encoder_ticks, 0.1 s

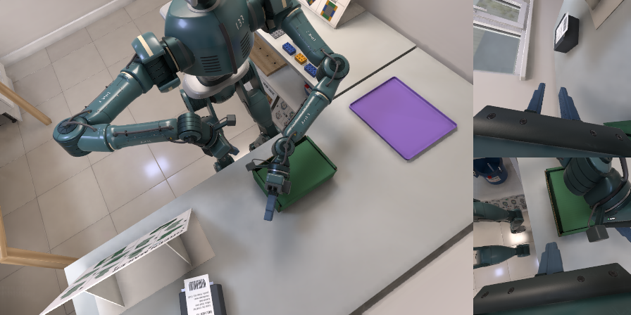R joints 109 63 -105 129 101 -61 -28, 375 -146 996, 13 41 -90, 99 0 14, 0. L joints 71 8 -91 77 3 -24 -16, 597 -169 954, 66 -71 -26, -18 20 -96, 28. Torso joints 381. Base. Camera 777 -252 1765, -44 12 -89, 51 85 -14
3289,2760,850,3517,3202,1360,1732,0,2860,2137,1008,2923,2081,1773,1870,28,381,0,0,2048

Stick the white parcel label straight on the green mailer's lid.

3288,2765,849,3516,3204,1359,1726,0,2861,2134,1006,2919,2082,1773,1869,28,381,0,-9,2048
